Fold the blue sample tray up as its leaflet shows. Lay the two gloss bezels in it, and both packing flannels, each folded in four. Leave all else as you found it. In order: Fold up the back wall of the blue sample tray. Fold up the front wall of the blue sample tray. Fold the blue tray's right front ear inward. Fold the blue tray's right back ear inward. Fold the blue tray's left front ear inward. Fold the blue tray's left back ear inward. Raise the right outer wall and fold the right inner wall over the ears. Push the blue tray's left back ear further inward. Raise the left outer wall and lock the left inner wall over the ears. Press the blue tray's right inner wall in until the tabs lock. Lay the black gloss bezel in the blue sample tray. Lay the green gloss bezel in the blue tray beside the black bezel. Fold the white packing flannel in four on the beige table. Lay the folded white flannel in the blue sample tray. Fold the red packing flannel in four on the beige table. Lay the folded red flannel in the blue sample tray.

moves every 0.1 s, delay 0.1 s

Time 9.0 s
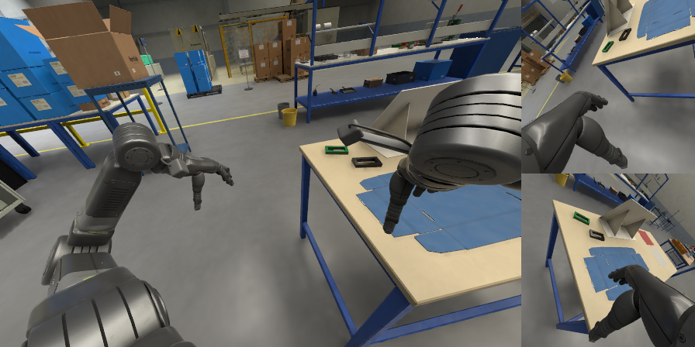C537 R556572308500600500563500578096t515488623i521606624m504606625r487607622l472604602e601532236 L457582338500600500437500422096t515512623i521394624m504394625r487393622l472396602e388585297 E540529

B496570456
B496571455
B496571456
B496571455
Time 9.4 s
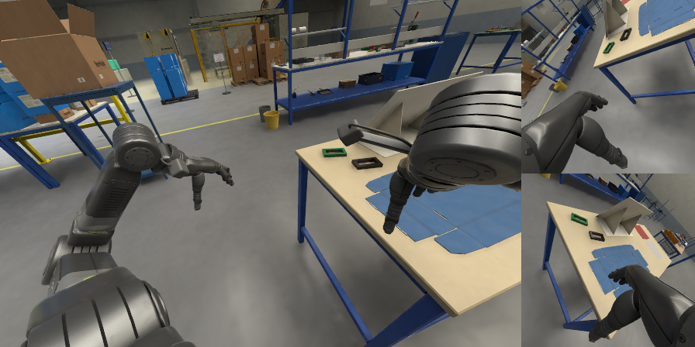C537 R556572308500600500563500578096t515488623i521606624m504606625r487607622l472604602e601532236 L457582338500600500437500422096t515512623i521394624m504394625r487393622l472396602e388585297 E540529

B496571455
B496570455
B496570456
B496569457
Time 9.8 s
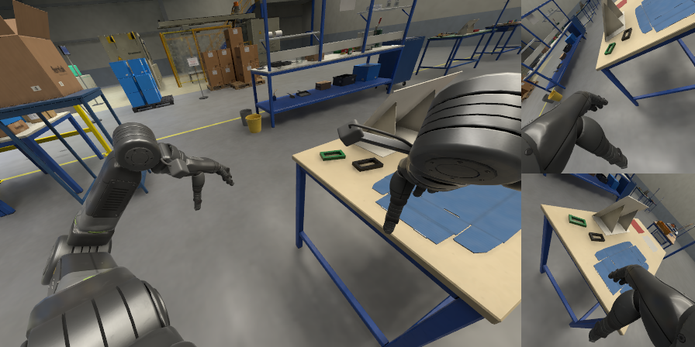C537 R556572308500600500563500578096t515488623i521606624m504606625r487607622l472604602e601532236 L457582338500600500437500422096t515512623i521394624m504394625r487393622l472396602e388585297 E540529

B496567458
B496566459
B496565459
B496563461
